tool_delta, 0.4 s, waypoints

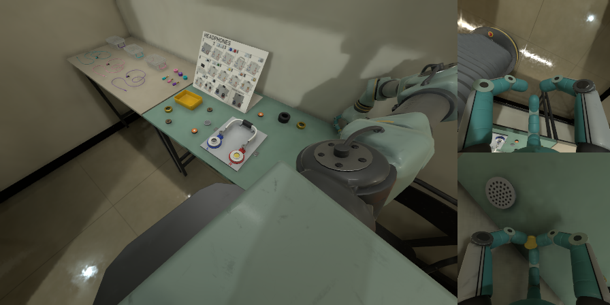R 556 571 514, 2 100 1, -99 2 13, 18, tips 0 -20 132, 11 6 132, -16 10 132. L -470 384 -96, 0 100 0, -96 0 -28, 22, tips 0 19 133, 17 -10 132, -17 -9 133. Base. Head -41 55. Camera 584, 0 82 57, 100 0 0

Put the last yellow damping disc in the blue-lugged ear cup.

R519538417499499500485t500505498i496498496m506496497 L501501500500499501501t500499500i500500500m500500500 B499500500 E501500
